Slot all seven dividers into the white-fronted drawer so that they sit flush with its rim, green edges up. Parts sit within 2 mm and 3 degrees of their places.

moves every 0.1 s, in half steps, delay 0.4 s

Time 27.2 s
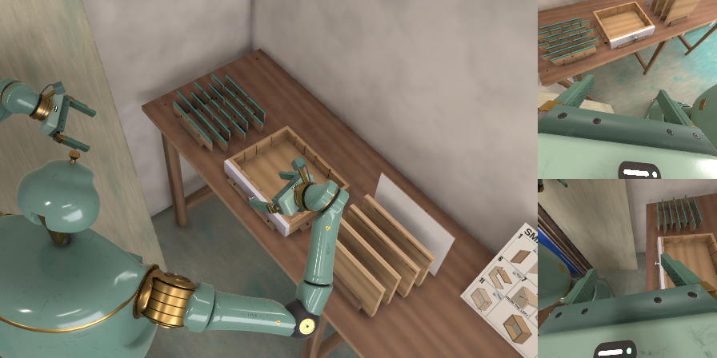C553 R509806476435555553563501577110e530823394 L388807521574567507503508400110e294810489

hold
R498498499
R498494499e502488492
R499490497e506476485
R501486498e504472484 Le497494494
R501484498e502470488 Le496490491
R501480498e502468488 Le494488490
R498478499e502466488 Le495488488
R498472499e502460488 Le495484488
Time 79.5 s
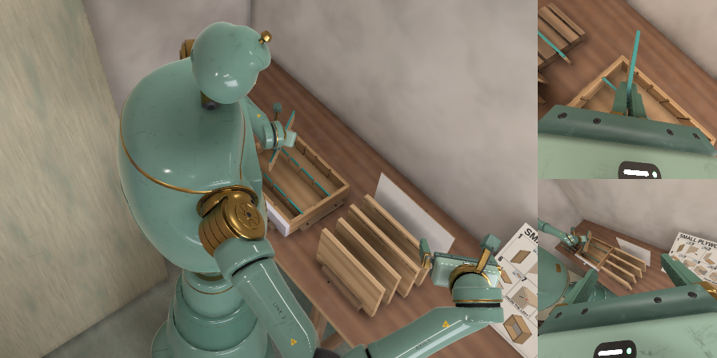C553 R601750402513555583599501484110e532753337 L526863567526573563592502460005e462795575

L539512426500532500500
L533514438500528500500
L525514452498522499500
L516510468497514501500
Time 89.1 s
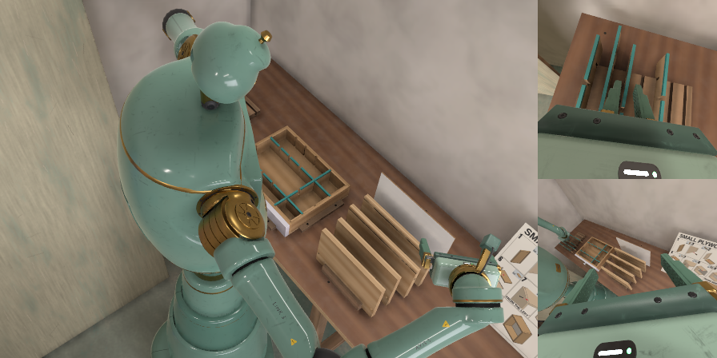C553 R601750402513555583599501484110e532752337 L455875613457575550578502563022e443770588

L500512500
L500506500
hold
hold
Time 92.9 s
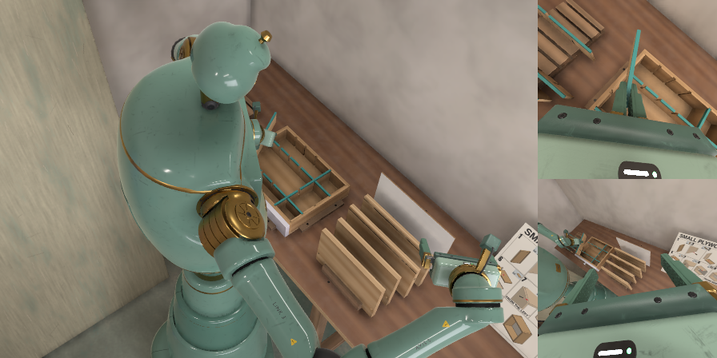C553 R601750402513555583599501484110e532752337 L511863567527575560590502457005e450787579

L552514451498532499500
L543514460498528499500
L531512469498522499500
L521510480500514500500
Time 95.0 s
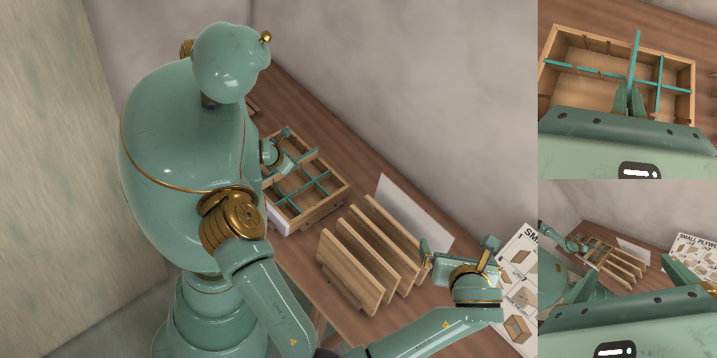C553 R601750402513555583599501484110e532752337 L533872548551575541562501421005e463796574

L498510499
L500510500
L500510500
L500510500
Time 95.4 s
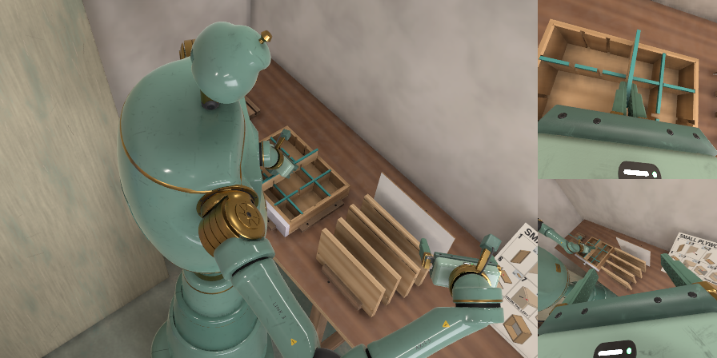C553 R601750402513555583599501484110e532752337 L533875548551575541562501421005e463797573

L499510502
L499510502
L500510500
L500510500
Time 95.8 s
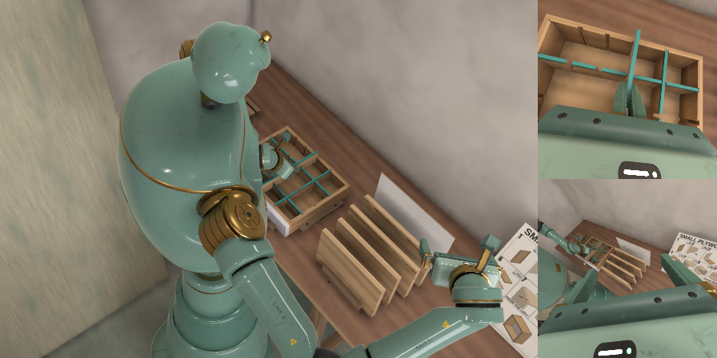C553 R601750402513555583599501484110e532752337 L533877548551575541562501421005e463798572

L500510500
L500510500
L498510499
L498510499
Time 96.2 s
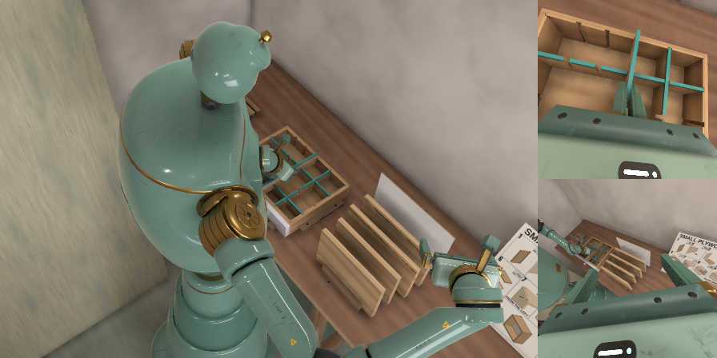C553 R601750402513555583599501484110e532752337 L533880548551575541562501421005e464798571

L500510500
L500510500
L500510500
hold
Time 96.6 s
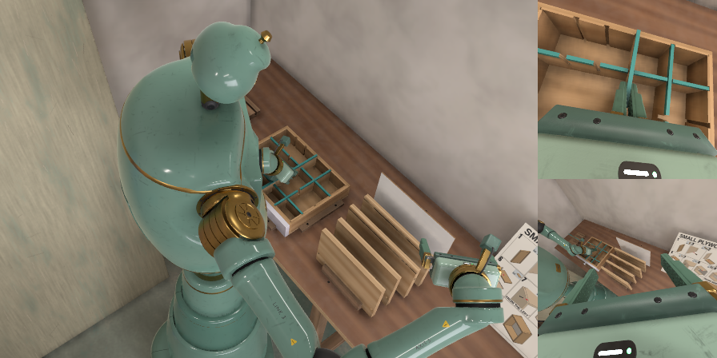C553 R601750402513555583599501484110e532752337 L533882548551575541562501421005e464799570

hold
L500500500500500500517
hold
hold
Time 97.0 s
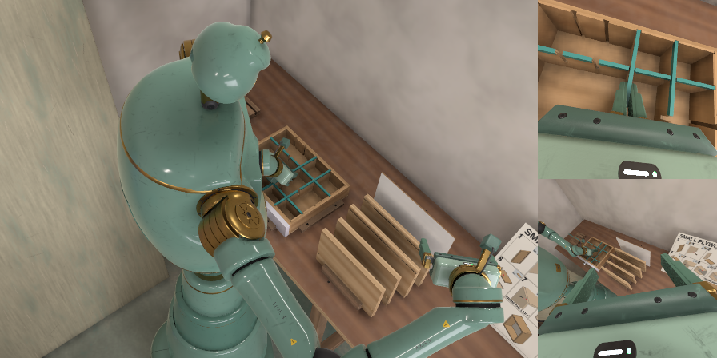C553 R601750402513555583599501484110e532752337 L533884548551575541562501421005e465800569

hold
L500498500
L500488500e504494509
L497474501
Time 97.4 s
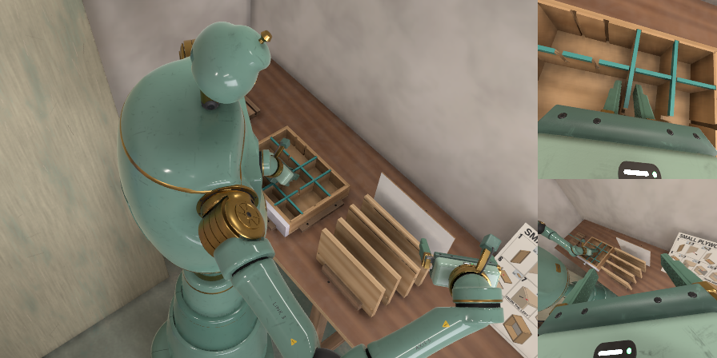C553 R601750402513555583599501484110e532752337 L533884548551575541562501421022e465800569

L499460502
L498450503
L492450509500494500500
L484456521500486500500
L476468535500480500500
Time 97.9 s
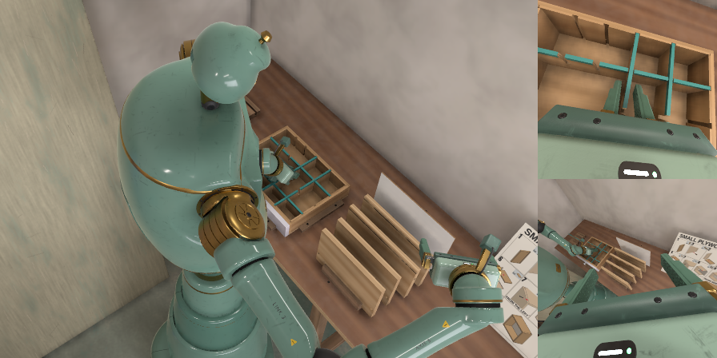C553 R601750402513555583599501484110e532753337 L533880548551575541562501421022e464798572

L467482546500474500500
L460492555500468500500
L457496561500466500500
L454498561502464501500
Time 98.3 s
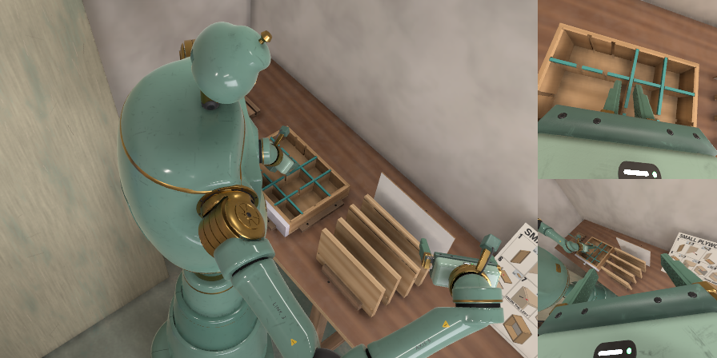C553 R601750402513555583599501484110e532753337 L530870551548575545567501426022e461794576

L454500561502464501500
L453500563500464500500
L451500562500464500500
L452500560499464502500
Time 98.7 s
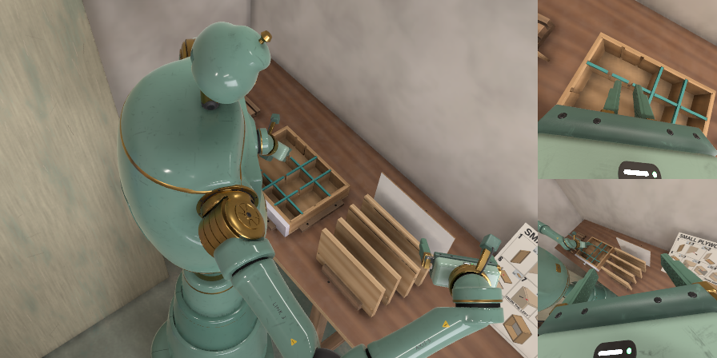C553 R601750402513555583599501484110e532753337 L521868564536576555583501444022e455790578

L452500560499464502500
L452500560500464500500
L453498559500464500500e496476516
L453498559499462502500
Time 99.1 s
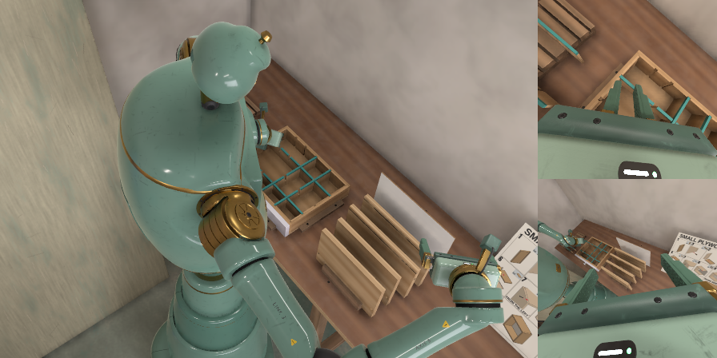C553 R601750402513555583599501484110e532753337 L510868577519576562595501469022e451786581

L452500558499462502500
L452500558500464500500
L453498559500464500500
L452500558499464502500
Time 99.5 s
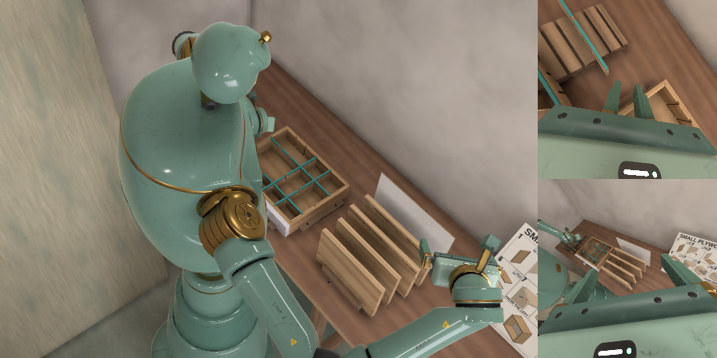C553 R601750402513555583599501484110e532753337 L500868591502576565600501497022e450780584

L453500556499464502500
L454502557500464500500
L455506555500466500500
L459510548500470500500
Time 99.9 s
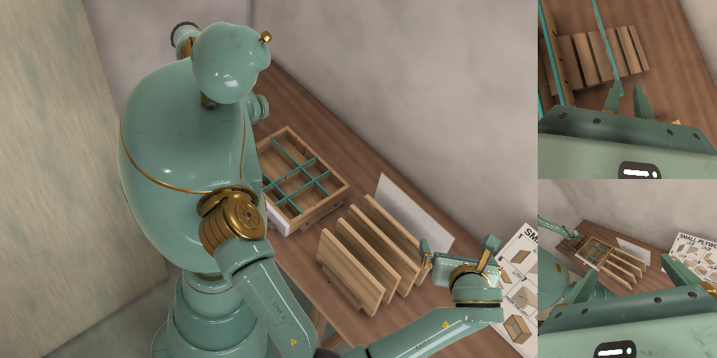C553 R601750402513555583599501484110e532753337 L489868604483576562597501525022e449775587

L465510542500474500500
L474510529500480500500
L481508521500486500500
L491504511500492500500
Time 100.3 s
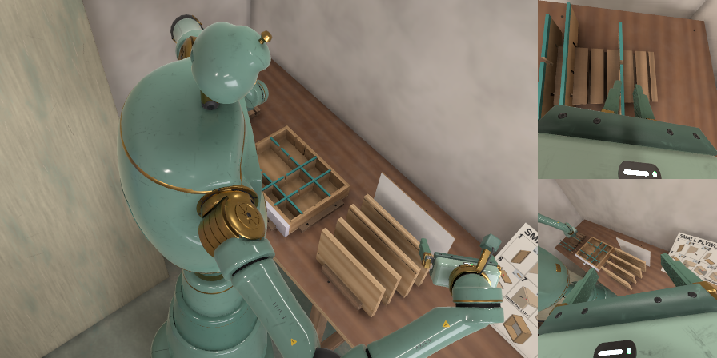C553 R601750402513555583599501484110e532753337 L479869616467576556587501550022e449772589

hold
hold
hold
L496512500499500502500
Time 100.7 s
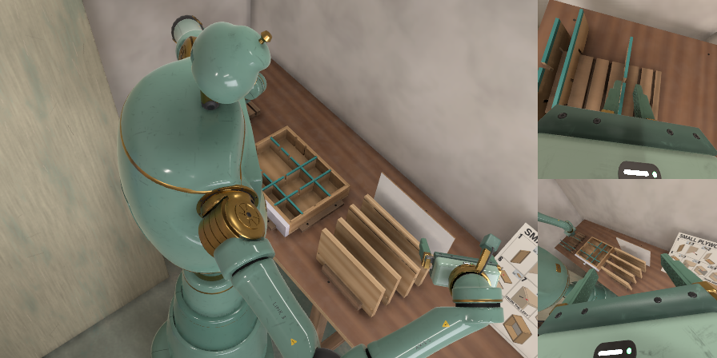C553 R601750402513555583599501484110e532753337 L473871622460576550579501562022e450773588

L494526499
L497536498502500501500
L497540498
L498536499500500500500
L500528500
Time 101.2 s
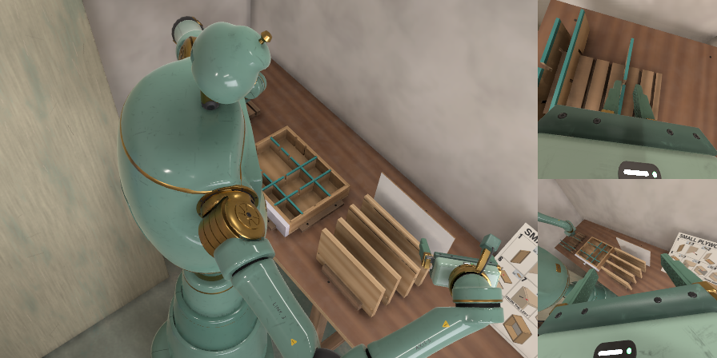C553 R601750402513555583599501484110e532753337 L473873622459576550578502562022e450776587

L500516500
L500506500
hold
L498502499
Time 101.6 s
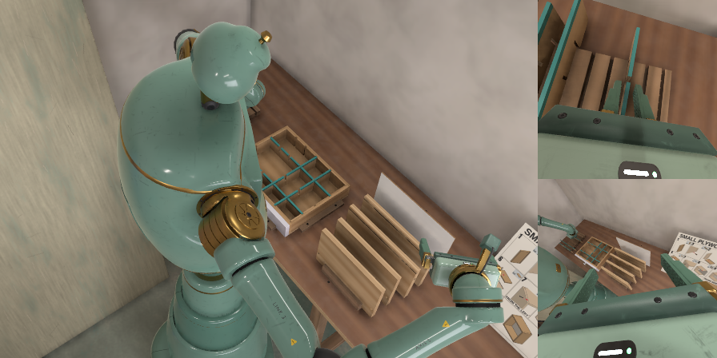C553 R601750402513555583599501484110e532753337 L473881622458576550578502562022e452784583

L498500499500500500478
hold
hold
hold
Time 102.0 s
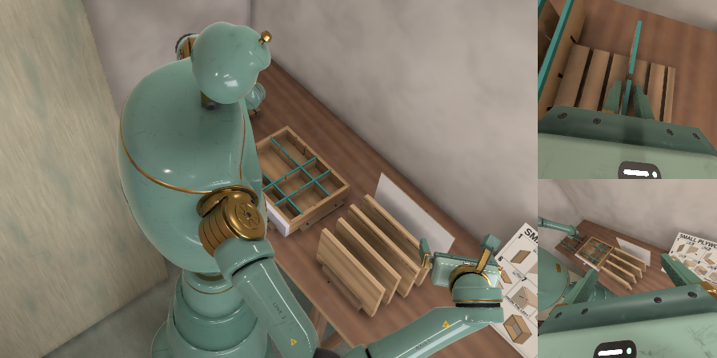C553 R601750402513555583599501484110e532753337 L473883622458576550578502562022e452784582

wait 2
L500488500
L500474500
L500456500
L498444499
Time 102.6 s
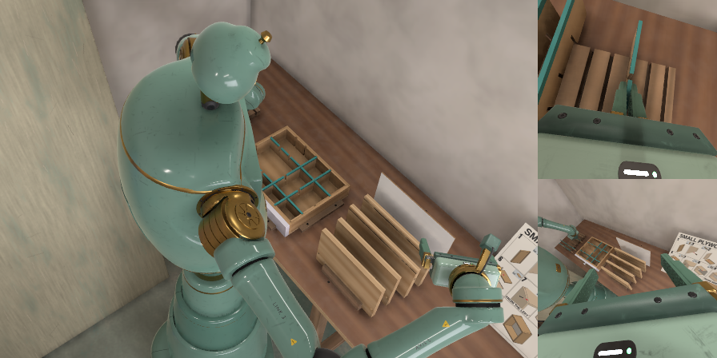C553 R601750402513555583599501484110e532753337 L472883622458576550578502562005e452784582

L498440499
L499444497
L505454491499494502500
L510468483499486502500
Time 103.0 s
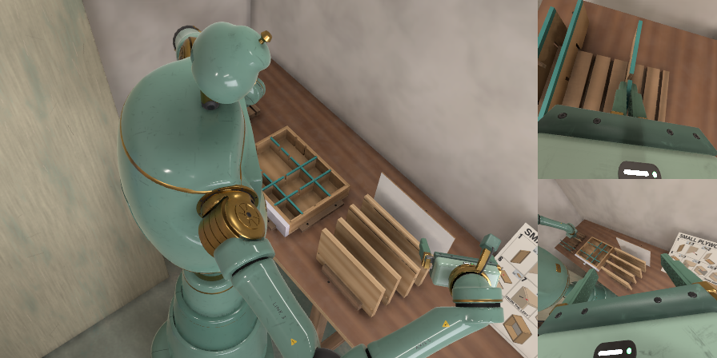C553 R601750402513555583599501484110e532753337 L473874622459576550578501562005e450776587

L517478473500480500500
L524486465500474500500
L529494457500468500500
L531500449500466500500
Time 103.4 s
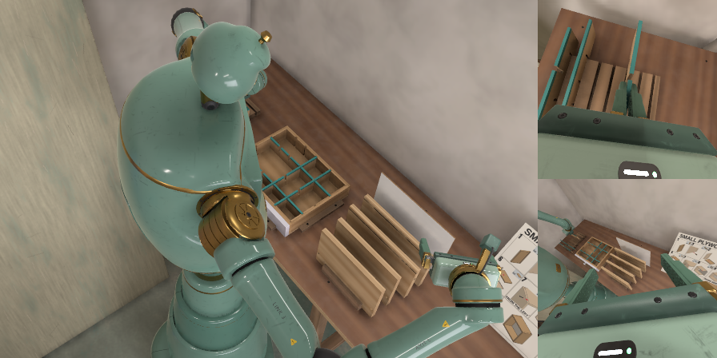C553 R601750402513555583599501484110e532753337 L474864620456576548575502566005e450768591

L532500447500464500500
L534500448502464501500
L534500448500464500500
L534500448500464500500
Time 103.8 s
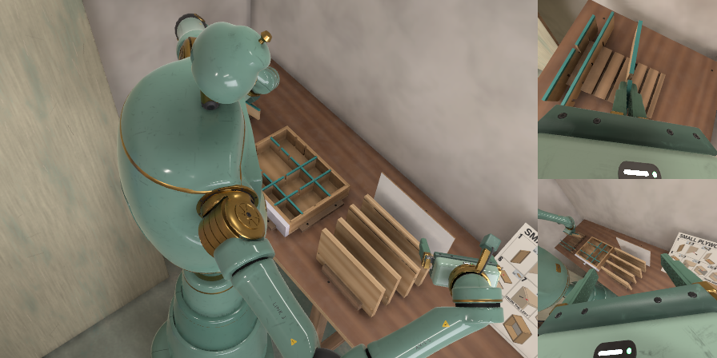C553 R601750402513555583599501484110e532753337 L480863610447576536558502581005e453775588

L534500448500464500500
L535500446500464500500
L538500445500464500500
L538500445500464500500
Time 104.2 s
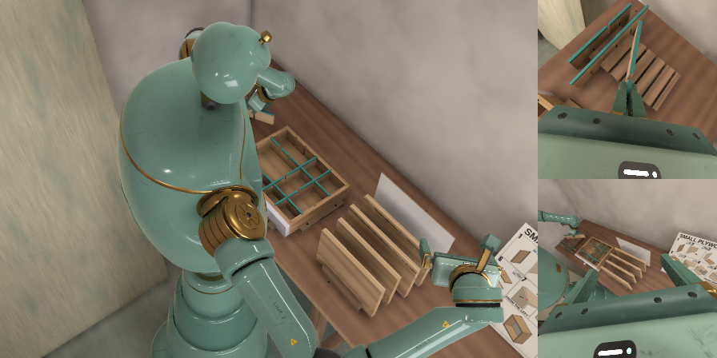C553 R601750402513555583599501484110e532753337 L488863598438576520533501594005e460783585

L535500446498464499500
L535500446498464499500e527514488
L538500445500464500500e527514485
L539500444500464500500e527512488
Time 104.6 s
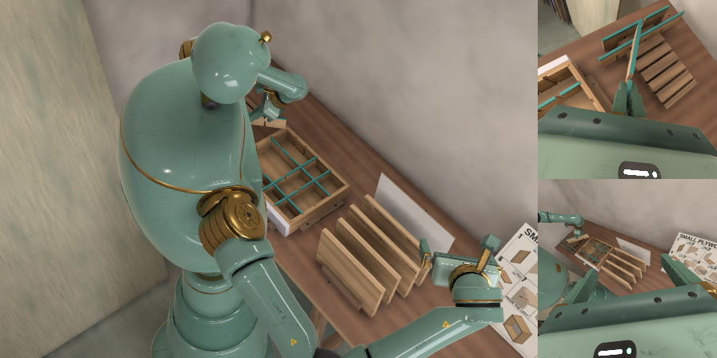C553 R601750402513555583599501484110e532753337 L496863586435576503506501600005e468787582

L539502446500464500500e525510489
L539504446498464499500e521512487
L539508446498464499500
L538510448501464498500
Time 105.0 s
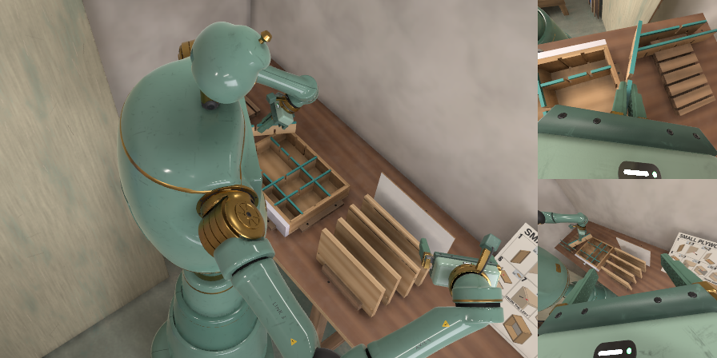C553 R601750402513555583599501484110e532753337 L505863573436576485478501598005e474790579

L535512453501468498500
L530512462498474499500
L524512470498480499500
L516510479501486498500
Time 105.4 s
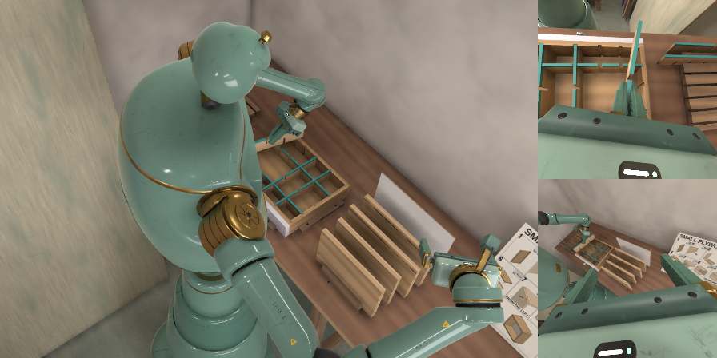C553 R601750402513555583599501484110e532753337 L514865561443576468452501588005e479793576

L508508491501492498500
L501506498
L498504499
hold
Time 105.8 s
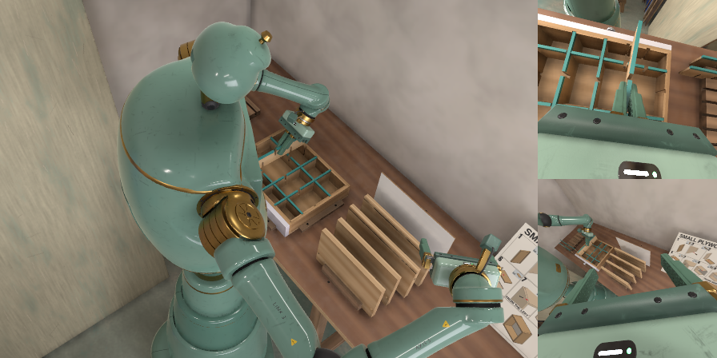C553 R601750402513555583599501484110e532753337 L519867554449576460439501579005e481795573

hold
hold
L498502499
L497504498501500503500
